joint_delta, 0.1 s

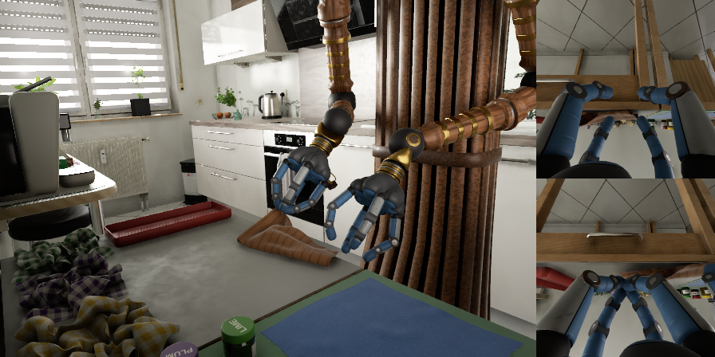R joints -34 -29 -7 120 -36 -57 4, 450 -71 822, 71 0 -71, 50 71 50, 8, tips 0 -15 175, 8 -2 173, 0 12 174, -10 1 174. L joints -11 -37 -13 115 -35 -39 -7, 412 118 769, 71 -1 -71, -50 71 -50, 68, tips 0 43 179, 44 0 179, 0 -44 179, -44 0 179. Torso joints 493. Base. Camera 1007 630 1100, -58 -79 -22, -80 60 -5

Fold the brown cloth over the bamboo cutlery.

R500496497514500491496492t500506497i493502496m500492495r508500496 L500500500500500500500501i500500500m500499500r500500500 B500500500
